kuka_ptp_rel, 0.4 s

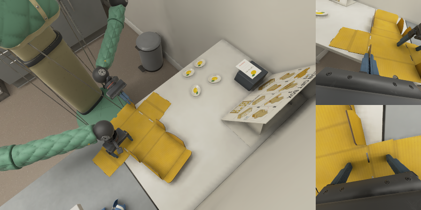R joints 24 38 -62 103 28 -76 61, 616 -163 17, 21 -1 -98, -6 -100 0, 101. L joints 0 32 -62 113 -44 -62 80, 490 50 51, 86 -5 -50, -6 -100 1, 2. Torso joints 947. Base. Camera 961 -180 967, -32 30 -90, 81 58 -10

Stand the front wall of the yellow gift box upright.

R: PTP_REL {A1 0.06, A2 -0.02, A3 0.00, A4 -0.05, A5 0.09, A6 -0.03, A7 -0.04}
R: GRIP(101.1)
L: PTP_REL {A1 5.40, A2 -0.23, A3 1.38, A4 3.01, A5 24.32, A6 -8.79, A7 -12.24}
L: GRIP(0.4)
